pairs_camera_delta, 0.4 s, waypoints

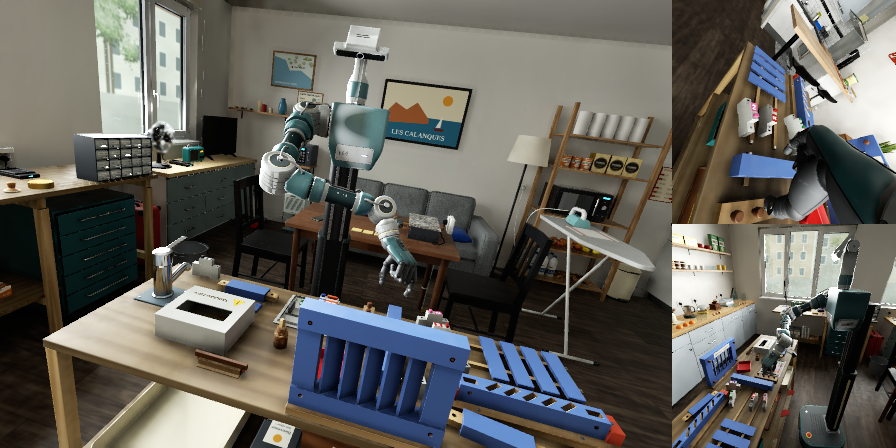R 167 178 928, -28 95 12, 76 30 -57, 43, tips 15 7 124, 15 86 125, 6 44 74, -10 40 66, -21 39 59. Base. Camera 546, 14 -95 -29

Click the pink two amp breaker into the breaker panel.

position x=+80 y=+9 z=+9 rotation rx=-0.4 ry=-24.9 rz=-6.2 grip=-1 thumb thumb_x=+0 thumb_y=+0 thumb_z=+0 index index_x=+0 index_y=+0 index_z=+0 middle middle_x=+0 middle_y=+0 middle_z=-1 ring ring_x=+0 ring_y=+0 ring_z=+0 little little_x=+0 little_y=+0 little_z=-1 | base forward=+0 left=+0 turn_left=+0.0
